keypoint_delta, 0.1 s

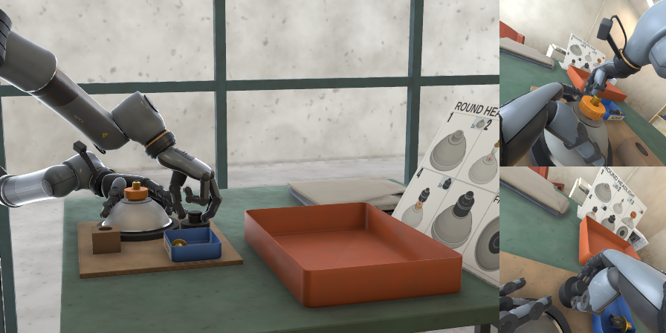R -109 331 1313, 0 100 1, 99 0 -13, 32, tips 17 20 124, 26 69 125, 6 68 125, -13 40 67. L -231 337 1357, 22 40 -89, -98 9 -20, 96, tips 21 16 121, 31 -120 117, 6 -109 124, -22 -144 97. Base. Camera 388, 0 18 98, 100 1 0

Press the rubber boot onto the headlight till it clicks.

R501504500510499498490499501t500505500i499493500m500494500r500500500 L501506501500500500500504501t496490503i500500500m500514502r500500500 B500500500
